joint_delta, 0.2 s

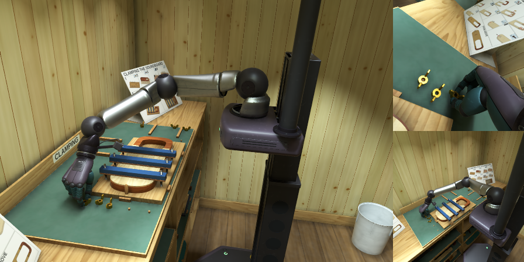R joints 15 100 80 73 -76 46 -36, 565 321 31, 0 0 -100, 9 100 0, 3, tips 17 34 123, 16 61 125, 6 44 64, -10 41 57, -21 41 52. Torso joints 839. Base. Camera 125 1067 647, 11 -91 -41, -99 -14 5

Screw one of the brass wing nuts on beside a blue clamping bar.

R502500500501500500499497t501517495i503483494m500501499r499501500l500500500
